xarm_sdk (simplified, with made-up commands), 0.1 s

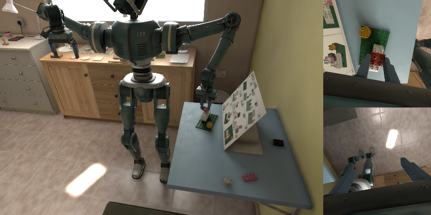R 292 -297 446, 0 0 -100, 0 -100 0, 110. L 192 428 117, 0 0 -100, -29 -96 0, 31. Base. Camera 1246 416 862, -79 -19 -58, -20 98 -4
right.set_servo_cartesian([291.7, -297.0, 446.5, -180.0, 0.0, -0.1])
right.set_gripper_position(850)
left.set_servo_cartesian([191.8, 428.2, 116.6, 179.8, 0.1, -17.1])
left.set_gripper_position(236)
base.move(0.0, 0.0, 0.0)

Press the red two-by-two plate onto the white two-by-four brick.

right.set_servo_cartesian([291.9, -296.8, 446.5, -180.0, 0.0, -0.1])
left.set_servo_cartesian([189.2, 427.2, 105.6, 180.0, 0.2, -16.6])
left.set_gripper_position(0)
base.move(0.0, 0.1, 0.0)
